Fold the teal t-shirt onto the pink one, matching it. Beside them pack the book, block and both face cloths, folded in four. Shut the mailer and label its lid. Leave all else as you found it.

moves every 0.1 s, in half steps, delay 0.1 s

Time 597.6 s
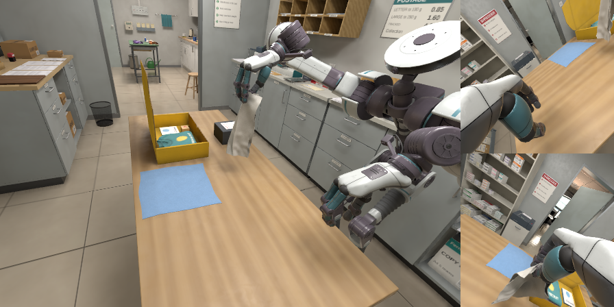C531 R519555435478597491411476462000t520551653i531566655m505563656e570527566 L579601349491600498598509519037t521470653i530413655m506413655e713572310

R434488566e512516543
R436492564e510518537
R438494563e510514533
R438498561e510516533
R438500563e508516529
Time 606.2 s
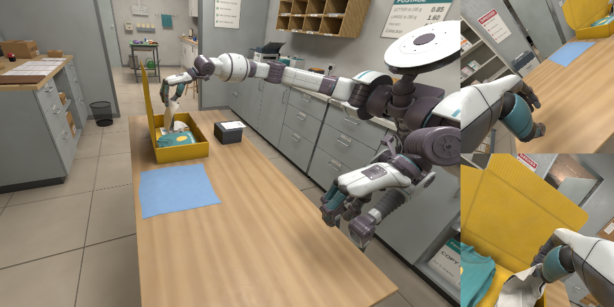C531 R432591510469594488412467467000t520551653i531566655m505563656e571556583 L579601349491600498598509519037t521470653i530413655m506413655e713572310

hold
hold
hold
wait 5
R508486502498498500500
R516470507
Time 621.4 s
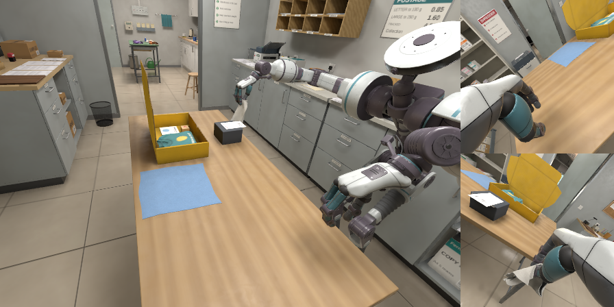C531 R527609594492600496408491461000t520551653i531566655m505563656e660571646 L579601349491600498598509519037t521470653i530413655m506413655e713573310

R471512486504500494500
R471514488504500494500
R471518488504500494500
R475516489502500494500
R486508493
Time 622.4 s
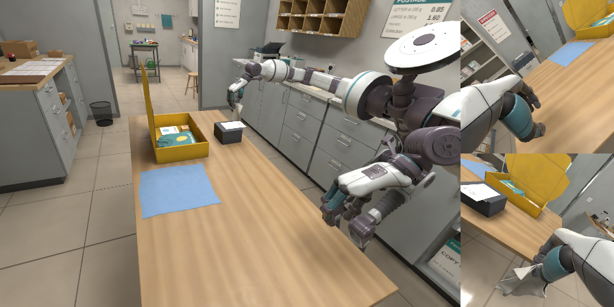C531 R517614590500600500408500461000t520552653i531566655m505563656e645569643 L579601349491600498598509519037t521470653i530413655m506413655e713572310

hold
hold
hold
hold
hold
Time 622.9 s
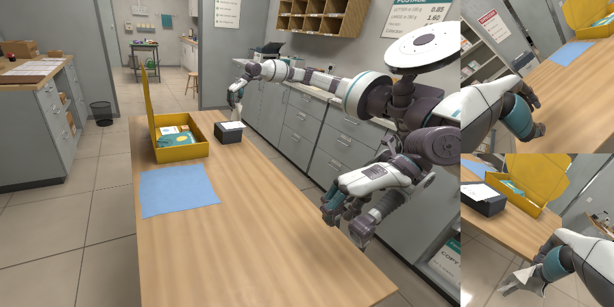C531 R517614590500600500408500461000t520552653i531566655m505563656e645569643 L579601349491600498598509519037t521470653i530413655m506413655e713572310

hold
hold
hold
hold
hold
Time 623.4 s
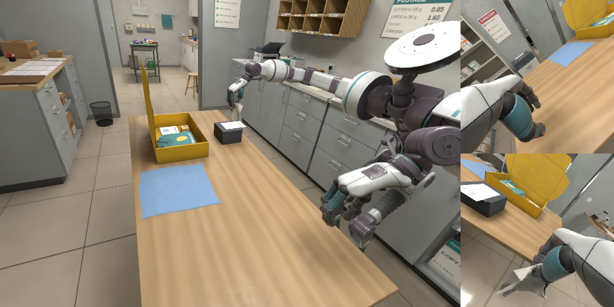C531 R517614590500600500408500461000t520552653i531566655m505563656e645569643 L579601349491600498598509519037t521470653i530413655m506413655e713572310

hold
hold
hold
hold
hold
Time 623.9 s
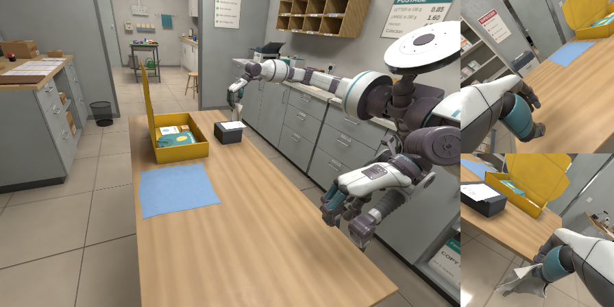C531 R517614590500600500408500461000t520552653i531566655m505563656e645569643 L579601349491600498598509519037t521470653i530413655m506413655e713572310

R490502495502500498500
R478506491
R473508486500500498500
R473508488500500498500
R475506489502500498500
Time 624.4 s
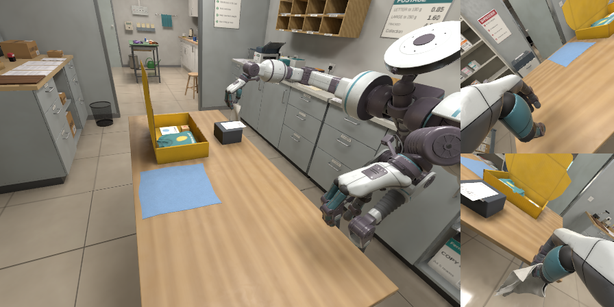C531 R514614589501600501408501461000t520552653i531566655m505563656e641569642 L579601349491600498598509519037t521470653i530413655m506413655e713572310

R475506489502500498500
R475506489502502496500
R475504489
R475504489502500498500
R475504489
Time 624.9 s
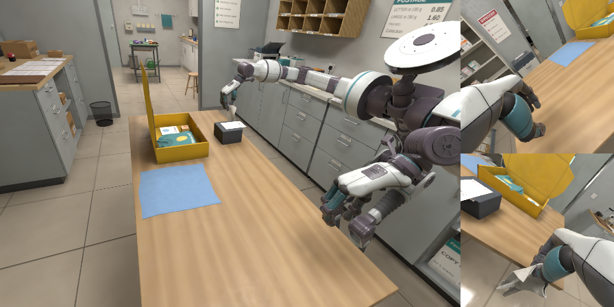C531 R507616585504600502408505461000t520552653i531566655m505563656e632567639 L579601349491600498598509519037t521470653i530413655m506413655e713572310

R475504489502500498500
R475504491
R475506489502500496500
R475506489
R475504489502500496500
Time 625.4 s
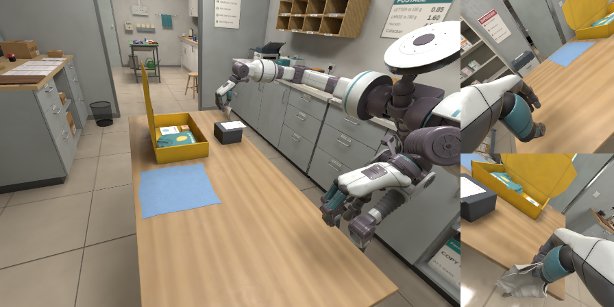C531 R500618583507600503408508461000t520552653i531566655m505563656e624566635 L579601349491600498598509519037t521470653i530413655m506413655e713572310

R476504491
R476504491502500498500
R475504489502500498500
R475502489502500496500
R475504489502500496500
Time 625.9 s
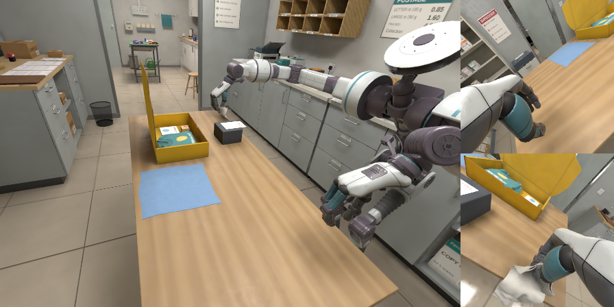C531 R494619580510599504408511461000t520552653i531566655m505563656e616565631 L579601349491600498598509519037t521470653i530413655m506413655e713572310

R475504489
R475502489502500498500
R475500491
R473502488500500498500
R473502488500500498500
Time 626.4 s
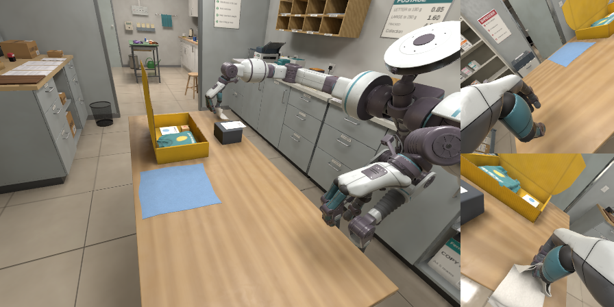C531 R486619577513599506409514461000t520552653i531566655m505563656e608563626 L579601349491600498598509519037t521470653i530413655m506413655e713572310

R473502488
R475502489502500500500e473502478
R475502489e471504478
R475502489
R473500488500500500500
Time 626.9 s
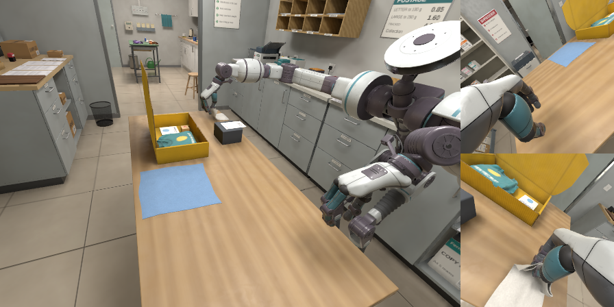C531 R480620574514599506409516461000t520552653i531566655m505563656e601563620 L579601349491600498598509519037t521470653i530413655m506413655e713572310

R473502488500500498500
R473502486
R473502488502500500500
R471500488502500500500
R471500488
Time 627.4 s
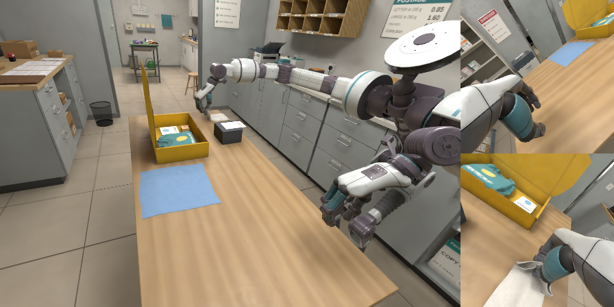C531 R472621571515599506409517461000t520552653i531566655m505563656e594562614 L579601349491600498598509519037t521470653i530413655m506413655e713572310

R475500489
R484500493
hold
R500500500500500500500
hold
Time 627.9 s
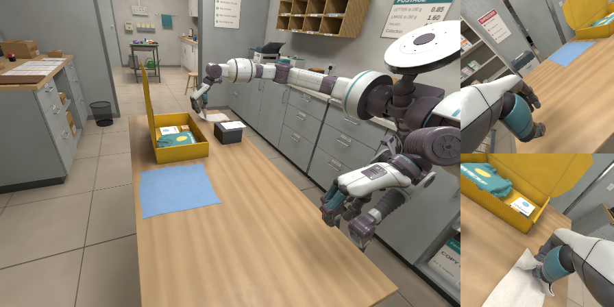C531 R466621568516599507409517461000t520552653i531566655m505564656e589561609 L579601349491600498598509519037t521470653i530413655m506413655e713572310

hold
hold
hold
hold
R486502495500500498500
R471504490502500496500
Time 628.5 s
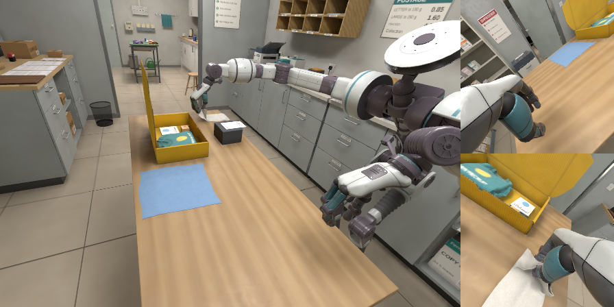C531 R466621568516599507409517461000t520552653i531566655m505563656e589561609 L579601349491600498598509519037t521470653i530413655m506413655e714572310

R465508486502500496500
R469510486502500496500
R475508489
R476506491502500498500e474508466
R478510493502500498500
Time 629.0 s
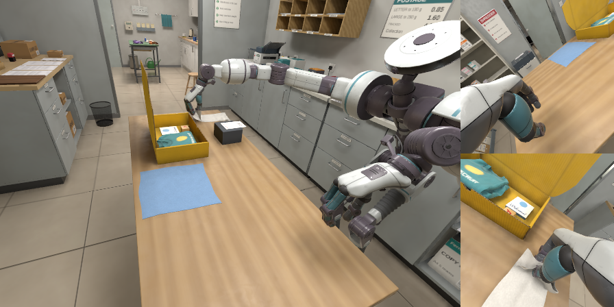C531 R459623565519598508410521461000t520552653i531566655m505564656e581561599 L579601349491600498598509519037t521470653i530413655m506413655e713572310

R478514491502500496500
R480512491502500496500
R484510493i497473487m502484491
R488506495t504528487i498480491m501490493
R490502495500500504500t502513496i498490496m502496497
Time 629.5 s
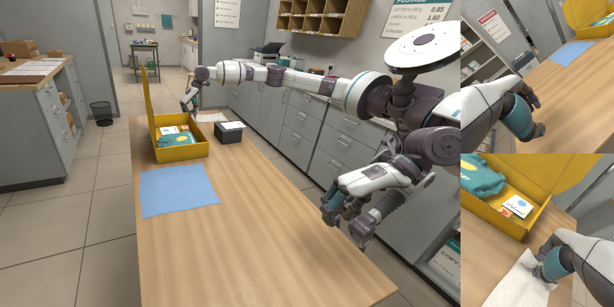C531 R453626563522597509411524462000t521552653i532566656m503562655e575563590 L579601349491600498598509519037t521470653i530413655m506413655e713572310

R492502498498500508500t500497500i496501499m502505499
R494502500498500508500t500498500i494499499m501502499
R494502498498500506500t501495500i497501498m501504499
R494500496498500506500i499499499m501503500
R494500498498500508500t502495500i499503499m501505500
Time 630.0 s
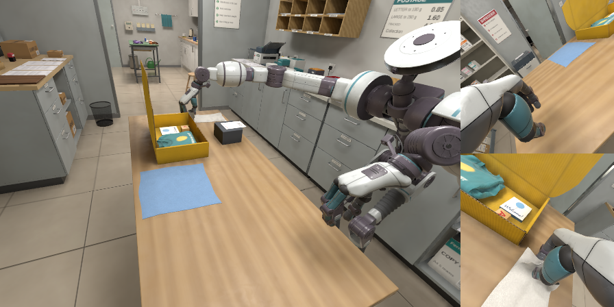C531 R451626563517598508410519461000t520549653i529567655m505566654e575563590 L579601349491600498598509519037t521470653i530413655m506413655e713572310

R494500498496500508500m500502500
R494500498496500508500t500495500i501506500m500505500
R494500498496500508500t500498500i501503501m500502500
R494500498496500508500t500496500i501505501m500505500
R496500498498500508500t500498500i500502500m500502500
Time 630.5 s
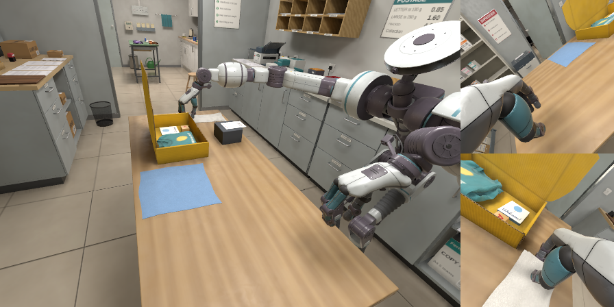C531 R449626562510599504409511461010t522543653i529573655m506573654e577564593 L579601349491600498598509519037t521470653i530413655m506413655e713572310

R494500498497500510500t500495500i500505500m500505500e511496515
R492500498495500510500t500499500i500502500m500502500
R488498495496500506500t500496500i500504500m500504500
R484502493498500504500t500498500i500502500m500502500
R479500489498500504500t500495500i500505500m500505500
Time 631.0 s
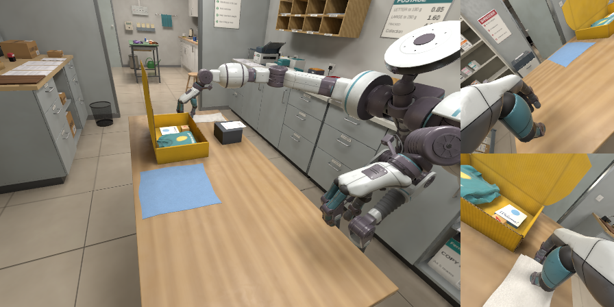C531 R447626561503600501408504461018t521539653i530577655m506578654e578564596 L579601349491600498598509519037t521470653i530413655m506413655e713572310

R476500491498500506500t500498500i500502500m500502500
R476498491t500496500i500504500m500504500
R478498491498500504500t500498500i500501500m500501500
R482496491498500506500t500495500i500504500m500504500
R486496495t500493500i500507500m500507500
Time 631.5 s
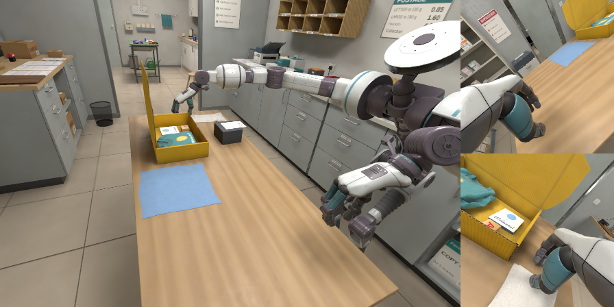C531 R441626558500600499408499461029t521533653i530583655m506583654e575565590 L579601349491600498598509519037t521470653i530413655m506413655e713572310

R492492496500500504500t500493500i500507500m500507500
R498488498500500504500
R500482502498502504500
R500476500498500504500
R500470500
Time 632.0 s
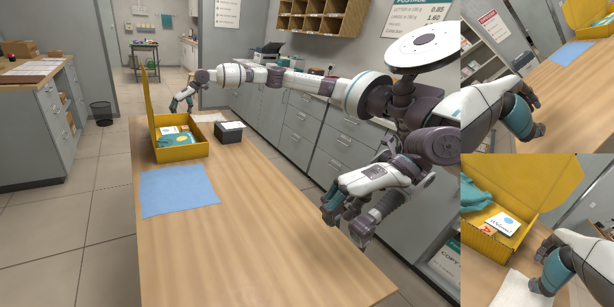C531 R439622557495600498408495461044t521526653i530590655m506590654e575565590 L579601349491600498598509519037t521470653i530413655m506413655e713572310

R500470500500500502500
R500482500
hold
hold
R504470500t500499500i500501500m500501500 L494500504500498500500t500502500i500499500m500499500
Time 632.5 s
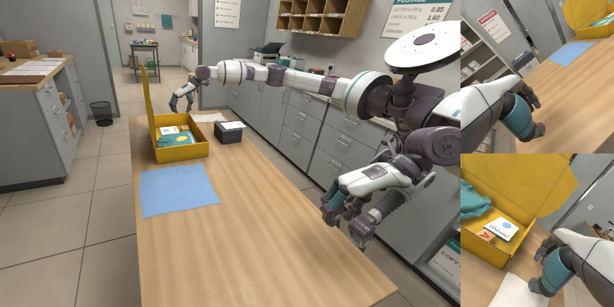C531 R439618557494600498408494461044t521526653i530590655m506590654e576563591 L579601349491600498598509519037t521470653i530413655m506413655e714572310

R510438501 L490500507
R514426501t500497500i500503500m500503500 L487498509500498498500t501504500i500497500m500497500
R514432501t500498500i500502500m500502500 L485498509500498498500t501502500i500499500m500499500
R514440499t501497500i500503500m500503500 L481500511500498498500t500503500i500497500m500497500
R514448495i500501500m500501500 L479502513i500498500m500498500
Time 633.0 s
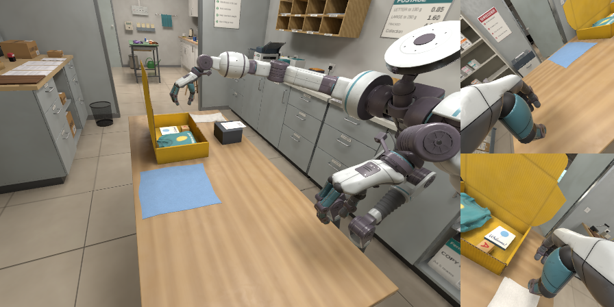C531 R441602557494600498408493461049t521524653i530593655m506593654e578557594 L576601351492600499598508521043t521473653i530411655m506411655e709573311

R516454495t500497500i500503500m500503500 L479500513500496500500t500503500i500497500m500497500
R518460493t500498500i500501500m500501500 L477500515i500499500m500499500
R523468485t500497500i500503500m500503500 L475500517500498498500t500503500i500497500m500497500
R528474474t500498500i500501500m500501500 L473500518500498498500t500502500i500499500m500499500
R534478462500498498500t500496500i500504500m500504500 L469502520500496498500t500504500i500496500m500496500
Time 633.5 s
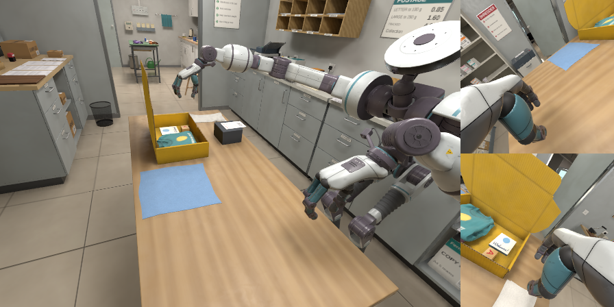C531 R446592555494600498408493461055t521520653i530595655m506596654e581552597 L570601355494600499597507523049t521477653i530408655m506407655e701574312

R543478448t500499500i500501500m500501500e515498519 L465504522t500501500i500499500m500499500
R550480433t500497500i500504500m500504500 L461504524500496500500t500504500i500496500m500496500
R554482425500498498500t500499500i500501500m500501500 L458504526500496500500t500501500i500499500m500499500e447498513
R557484417t500496500i500504500m500504500 L456504526t500504500i500496500m500497500e445496515
R557486411t500498500i500501500m500501500 L456504526500498498500t500501500i500499500m500499500
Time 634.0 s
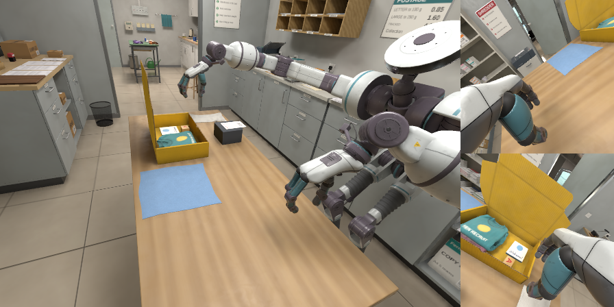C531 R459585538494600498409494460063t521517653i530600655m506600654e585550602 L559602362495600499596505526057t521481653i530403655m505403655e688574314

R555488409500496498500t500496500i500504500m500504500 L454504525t500504500i500496500m500496500
R553488409t500499500i500501500m500501500e493492490 L454506527500496500500t500501500i500499500m500499500
R549494411t500496500i500504500m500504500 L456506528500496500500t501504500i500496500m500496500
R543498414498498498500t500499500i500501500m500501500 L458506528t501501500i500499500m500499500
R537500418t500496500i500504500m500503500 L458504528500498500500t500504500i500496500m500496500
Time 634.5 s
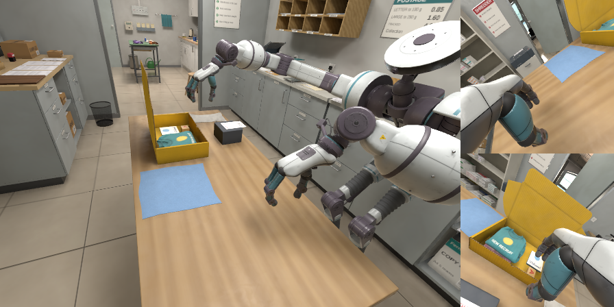C531 R474583513495600499409495458071t521512653i530604655m506604654e584548601 L547603369497600500596503529065t521485653i530399655m505399655e673575319

R535502416500500498500t500499500i500501500m500501500e480492471 L458506526t500501500i500499500m500499500e451496523
R533506412t500496500i500503500m500503500e474492462 L456508528500498498500t500504500i500496500m500496500e455492521
R531510408500500496500t500499500i500501500m500501500e474490458 L456506528t500501500i500499500m500499500e452498525
R531512406t501496500i500503500m500504500e473488454 L456506530500498500500t500504500i500496500m500496500e454502525
R529516406500498498500t501499500i500501500m500501500e471492450 L456508530t500501500i500499500m500499500
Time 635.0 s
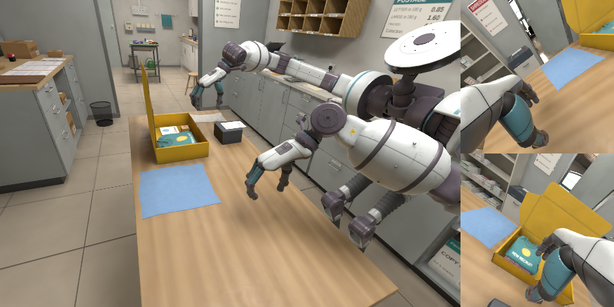C531 R483584489497600499409497458077t521509653i530607655m506607654e579545593 L536605377498600500595502530072t521488653i530396655m505396655e660575325

R529518406t500496500i500503500m500503500 L456510530500498500500t500504500i500496500m500496500
R527520407500500498500t500499500i500501500m500501500 L456508528500496500500t500502500i500499500m500499500
R525522413t500497500i500504500m500503500 L458510528t500505500i500496500m500496500
R521524417502500498500t500499500i500502500m500501500e473498442 L460510526500498500500t500501500i500499500m500499500
R518524425t500496500i500503500m500504500e475502444 L462512526t500504500i500496500m501496500
